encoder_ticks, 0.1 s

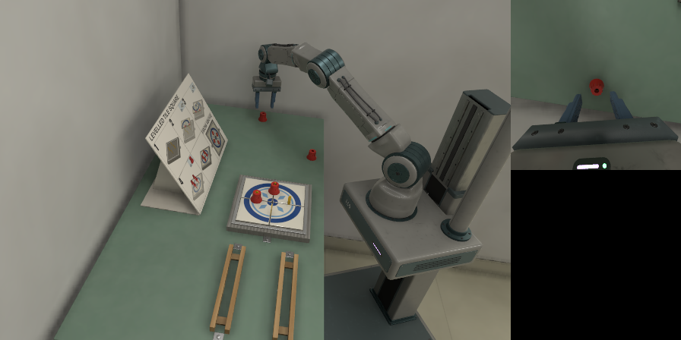R joints 55 56 -28 59 24 69 17, 309 -618 72, 0 -1 -100, 99 -13 0, 52. Torso joints 499. Base. Camera 809 797 915, -26 -74 -62, -96 27 7
2675,2685,1734,2723,2319,2838,2247,52,499,0,0,2048

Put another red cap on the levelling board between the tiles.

2673,2687,1735,2728,2320,2830,2247,52,499,0,0,2048
